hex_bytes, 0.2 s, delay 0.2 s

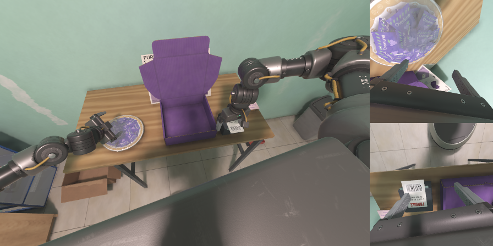R 215 569 374, 0 100 1, -95 0 -32, 110. L -363 569 384, 0 62 79, -54 -66 52, 110. Base. Camera 716, 0 83 56, 100 0 0

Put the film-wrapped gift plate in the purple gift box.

7F9804805800800800000800800800800800800000A1980D8A2
